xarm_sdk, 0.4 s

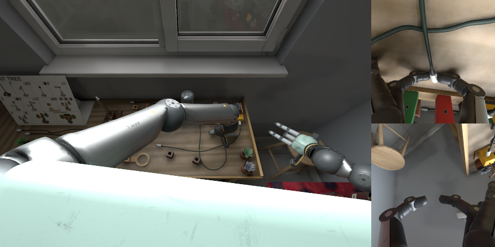R 442 -459 940, 68 -15 -72, 34 93 12, 21, tips 0 -20 129, 23 103 129, 0 19 131, -23 98 133. L 510 -149 760, 27 1 -96, -19 98 -4, 11, tips 0 16 128, 23 -103 129, 0 -12 130, -23 -102 129. Base. Camera 117 5 1555, 48 6 -87, 12 -99 0
right.set_servo_cartesian([441.9, -459.2, 939.7, 170.4, 43.5, 153.6])
right.set_gripper_position(141)
right.move_thumb(0.0, -20.1, 128.6)
right.move_index(23.0, 102.6, 129.0)
right.move_middle(0.0, 18.5, 130.5)
right.move_ring(-23.0, 97.8, 133.4)
left.set_servo_cartesian([510.3, -148.9, 760.5, -177.5, 15.6, -168.3])
left.set_gripper_position(73)
left.move_thumb(0.0, 16.3, 127.5)
left.move_index(23.0, -102.9, 128.7)
left.move_middle(0.0, -12.3, 130.2)
left.move_ring(-23.0, -102.2, 129.1)
base.move(0.0, 0.0, 0.0)

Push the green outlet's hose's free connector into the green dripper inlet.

right.set_servo_cartesian([442.5, -459.7, 939.4, 170.5, 43.5, 153.6])
right.set_gripper_position(139)
right.move_thumb(0.0, -20.7, 128.6)
right.move_index(23.0, 102.4, 129.2)
right.move_middle(0.0, 18.9, 130.7)
right.move_ring(-23.0, 102.4, 128.7)
left.set_servo_cartesian([510.2, -149.2, 755.5, -177.2, 15.5, -168.3])
left.set_gripper_position(0)
left.move_thumb(0.0, -0.9, 116.6)
left.move_index(23.0, -96.9, 133.7)
left.move_middle(0.0, 14.3, 109.9)
left.move_ring(-23.0, -95.1, 135.3)
base.move(0.0, -0.1, 0.0)
